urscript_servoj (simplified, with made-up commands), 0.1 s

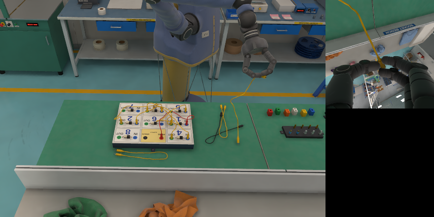R joints -14 134 29 103 -64 2 100, 826 -561 507, 66 -30 -69, 70 58 41, 0, tips 0 -10 158, 15 13 160, -15 7 155. Torso joints 554. Base. Camera 1166 -1551 1194, -50 53 -68, 71 70 2
servoj([-0.2483, 2.3334, 0.5110, 1.7892, -1.1125, 0.0355, 1.7395])
rq_move(255)
set_thumb([0.000, -0.010, 0.158])
set_index([0.015, 0.013, 0.160])
set_middle([-0.015, 0.007, 0.155])
set_torso([0.554])
set_base([0.000, 0.000, 0.0000])

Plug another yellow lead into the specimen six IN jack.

servoj([-0.2506, 2.3305, 0.5100, 1.7918, -1.1094, 0.0329, 1.7398])
set_thumb([0.000, 0.002, 0.148])
set_index([0.015, -0.003, 0.151])
set_middle([-0.015, 0.009, 0.156])
set_base([0.000, 0.000, -0.0001])
